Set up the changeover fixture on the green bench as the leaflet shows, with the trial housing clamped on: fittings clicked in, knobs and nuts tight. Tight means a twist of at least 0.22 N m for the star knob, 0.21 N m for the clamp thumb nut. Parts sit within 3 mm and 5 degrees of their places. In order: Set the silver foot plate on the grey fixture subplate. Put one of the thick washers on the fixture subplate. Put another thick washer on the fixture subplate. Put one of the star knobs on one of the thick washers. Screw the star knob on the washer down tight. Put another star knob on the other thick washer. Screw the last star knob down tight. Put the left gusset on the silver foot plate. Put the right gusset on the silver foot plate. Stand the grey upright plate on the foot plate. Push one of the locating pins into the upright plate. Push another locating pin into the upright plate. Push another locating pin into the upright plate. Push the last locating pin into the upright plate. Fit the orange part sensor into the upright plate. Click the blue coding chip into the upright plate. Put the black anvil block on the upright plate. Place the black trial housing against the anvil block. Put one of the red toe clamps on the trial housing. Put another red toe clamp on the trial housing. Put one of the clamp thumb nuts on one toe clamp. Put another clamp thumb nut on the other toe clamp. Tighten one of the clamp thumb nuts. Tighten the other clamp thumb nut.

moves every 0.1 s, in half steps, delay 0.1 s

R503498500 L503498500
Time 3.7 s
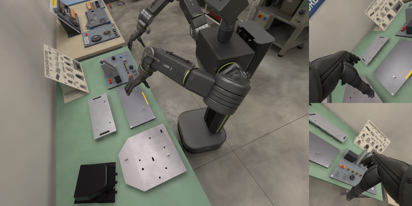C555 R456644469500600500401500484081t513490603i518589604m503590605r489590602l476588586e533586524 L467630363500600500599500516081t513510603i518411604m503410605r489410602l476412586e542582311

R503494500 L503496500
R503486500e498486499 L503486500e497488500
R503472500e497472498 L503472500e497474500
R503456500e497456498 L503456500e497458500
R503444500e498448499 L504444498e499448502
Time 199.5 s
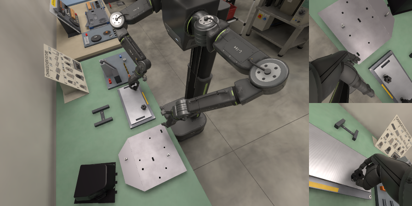C555 R445690418500600500400500491013t505522603i516557605m505538553r492536547l482535543e436602473 L493669345447548569496416555081t513511603i517411604m503410605r489410602l476412586e580588330

R500498507t500501499i499503500
Rt500498499i499504500
Rt504490500i499510500m500499504r500500503l500499503
Rt507490501i498510500m500500505r500499504
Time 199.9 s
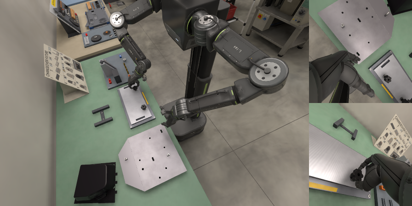C555 R445690419500600500400500492018t505519603i515563605m505538553r492536547l482535543e436602474 L494669345447548569496417555081t513511603i517411604m503410605r489410602l476412586e580588330

Rt506493501i498505500m500500505r500498506l500498505
R502500501500496500500t503499501i498499500m500500505
R502500501498464499500i499496500m500499504r500500503l500500502
R500500503498420499500i500496500r500500502l501500501e481478551
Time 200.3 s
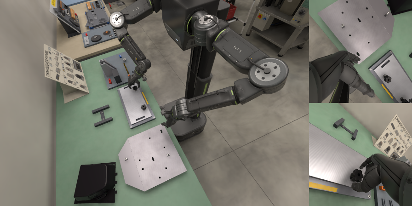C555 R445690419500600500401500490029t512511604i513569605m505537560r492534553l482533548e436602473 L493669345447548569496417555081t513511603i517411604m503410605r489410602l476412586e580588330

R502498504500384500500t501501500m500500502l501500501e476486589
R503498507500366500500e479502620
R503498507500358500500l500500501e487512626
R499498504497360500500r500500501e490492596
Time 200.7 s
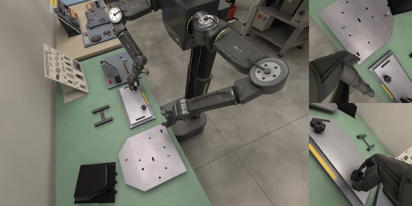C555 R445690419501600501425501433026t512513604i513566605m505537562r492534555l482533549e433600485 L494669345447548569496416555081t513511603i517411604m503410605r489410602l476412586e580588330

R498496503496394502500
R499494502494438501500
hold
R502496501498492499500t500501500i500498500
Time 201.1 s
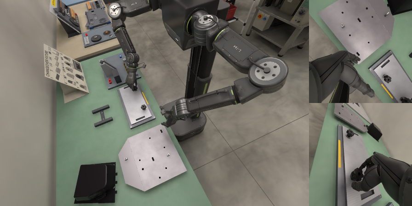C555 R445690419499600500472500404026t513513604i513566605m505537562r492534556l482533550e432599496 L493669345447548569496417555081t513511603i517411604m503410605r489410602l476412586e580588330

R500498503t500505500i500495500
hold
Ri500495500
Rt500504500i499500500
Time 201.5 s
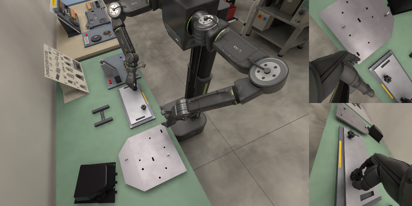C555 R445690419500600500474500403020t513517604i513562605m505537562r492534556l482533550e432598497 L494669345447548569496417555081t513511603i517411604m503410605r489410602l476412586e580588330

hold
Rt500503500
Rt500504499i501492499
Rt502521494i504475493m500500498r500500498l500500499
Rt503526491i505471490m500500497l501500498
R502500504500502500500t503523493i503474491r500500497
R502498504500524500500t505528489i500474488m500500497l501500498
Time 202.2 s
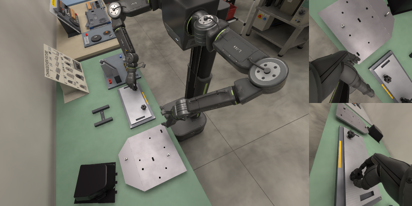C555 R445690419500600500474500403012t511522604i518557605m505537561r492534554l482533549e432598497 L493669345447548569496417555081t513511603i517411604m503410605r489410602l476412586e580588330

R506498502500554500500t504532485i497470484m500500497r500500498l500500498
R498498503500580500500t510535482i504466481r500500498l500500498
R494498505500592500500t515539478i506463478m500500497r500500498l500500498e516562492
R495498507500574500500t515541476i505460473r500500498e513546485
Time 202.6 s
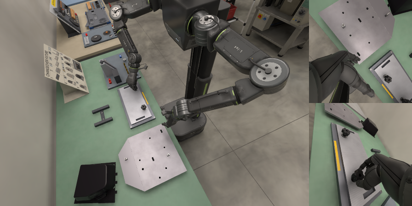C555 R446690418500600500453500412010t504524603i516556605m506537557r492534552l482533546e433604498 L494669345447548569496416555081t513511603i517411604m503410605r489410602l476412586e581588330

Rt515539477i503460473m500500498r500500498l500501498e508524486
Rm500500498r500500498
Rr500501498
Rt520540476i503458470m500501498l500501499
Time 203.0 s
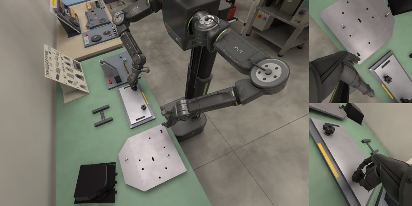C555 R446690418501600499428500430005t497528600i518555605m506537555r492534549l482534544e434610496 L494669345447548569496416555081t513511603i517411604m503410605r489410602l476412586e580588330

hold
R491498509503502502500t520538478i501458471
R491498509503496502500t517522492i499469485m500499503r500500502l500500501
R491498509503488502500t515497503i497493498m500499507r500499506l500499503
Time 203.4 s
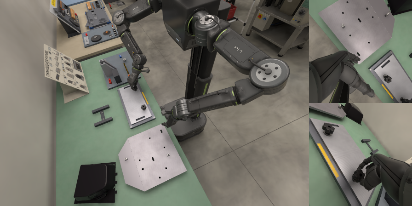C555 R447690418501600499428499431005t497529600i519555605m506538553r492535548l482535543e435610497 L494669345447548569496416555081t513511603i517411604m503410605r489410602l476412586e580588330

R491498509502478501500t514483504i496511501m500500507r500499504l501498506
R491498509502472501500t516482503i495515500m500500505l500499505
R494498508502466501500t516483502i494516500m500500504r500500502
R500498503502466501500t509492500i495507499e493476500
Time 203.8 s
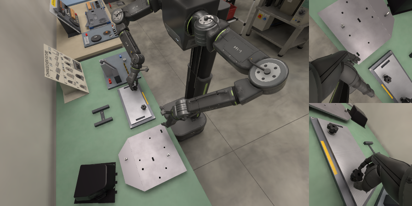C555 R445690419500600499437500422026t511513604i515566605m506537560r492534553l482533549e434608498 L493669345447548569496417555081t513511603i517411604m503410605r489410602l476412586e580588330

R504498501500472500500t501499500i498500500l500500501
R504498501500480500500t498503500r500500502
hold
R500500503
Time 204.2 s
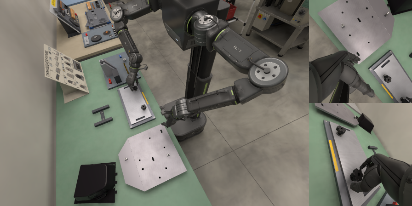C555 R445690419500600500450500413030t514510604i512569605m506537563r492534555l482533550e433605499 L494669345447548569496416555081t513511603i517411604m503410605r489410602l476412586e580588330

Ri500499500
R500494503
R500482503
R502466501e494472498
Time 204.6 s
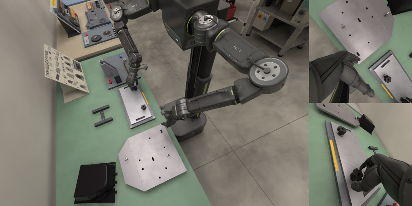C555 R445689419500600500451500413029t513511604i512568605m506537563r492534556l482533550e433604499 L493669345447548569496417555081t513511603i517411604m503410605r489410602l476412586e580588330

R502448501e492458501
R502440504e492450501
R502444504e494458505
R502458504e496468502
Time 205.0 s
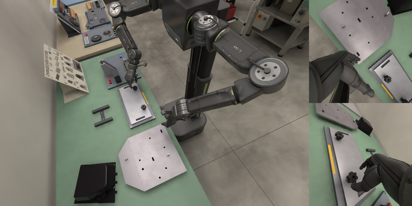C555 R445681419500600500451500413029t513511604i512568605m506537563r492534556l482533550e432599499 L494669345447548569496416555081t513511603i517411604m503410605r489410602l476412586e580588330

R500476503
hold
R500496503
hold
